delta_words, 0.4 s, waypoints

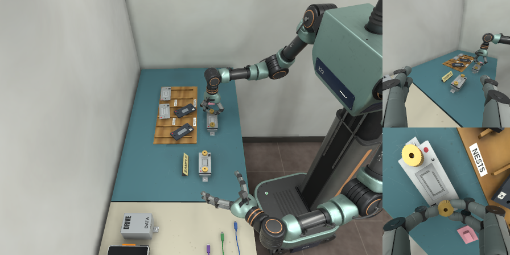R 67 1060 1040, 0 100 -1, -88 1 47, 14, tips 0 -19 129, 12 14 130, -12 10 129. L 72 870 492, -57 18 80, 81 0 58, 126, tips 0 75 145, 12 -74 147, -12 -74 147. Base. Camera 1095, -3 75 66, 100 4 0

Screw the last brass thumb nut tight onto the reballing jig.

R right 1 near 2 cw 53 close 14t500519488i500481490m500487492 L left 1 away 1 B500500499
